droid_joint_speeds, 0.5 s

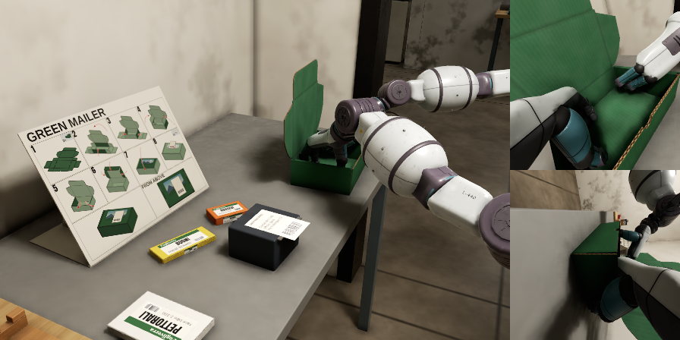R joints 84 38 -66 79 88 -29 -91, 932 -125 30, 77 6 -63, -8 100 1, 8, tips 21 54 151, 29 79 154, 6 86 153. L joints 74 24 -43 82 43 -65 21, 878 62 25, -2 -17 -99, -95 31 -4, 61, tips 22 -18 153, 30 -99 155, 6 -100 154. Torso joints 432. Base. Camera 482 1243 596, 42 -80 -42, -88 -47 0

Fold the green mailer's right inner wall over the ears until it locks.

[0.01, 0.05, -0.01, 0.09, -0.07, 0.00, 0.11, 0.94, -0.005, -0.014, 0.004, 0.000, 0.013, 0.004, 0.000, 0.000, 0.000, 0.01, 0.04, 0.01, 0.13, 0.00, -0.09, 0.06, 0.48, 0.000, 0.000, 0.000, 0.000, 0.000, 0.000, 0.000, 0.000, 0.000, 0.001, 0.000, 0.000, 0.000]
